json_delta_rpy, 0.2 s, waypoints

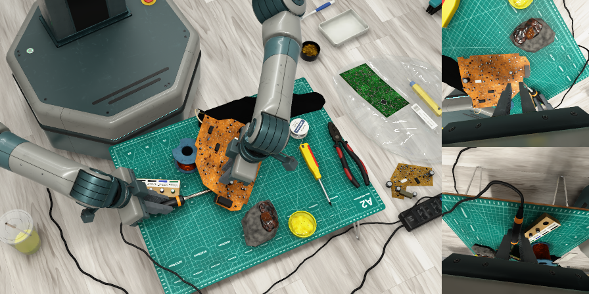R 582 -108 312, 10 55 -83, -98 18 0, 19. L 619 48 383, -25 -20 -95, 70 -71 -3, 20. Base. Camera 1090 -295 1584, -40 27 -88, 53 85 2

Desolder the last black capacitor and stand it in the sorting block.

{"right": {"position": {"x": -0.8, "y": 1.7, "z": -0.1}, "rotation": {"roll": 0.1, "pitch": -0.1, "yaw": -0.1}, "grip": 0.00}, "left": {"position": {"x": 12.0, "y": 27.5, "z": -28.4}, "rotation": {"roll": -3.3, "pitch": 2.4, "yaw": -2.6}}, "base": {"forward": -0.1, "left": 0.1, "turn_left": 0.0}}
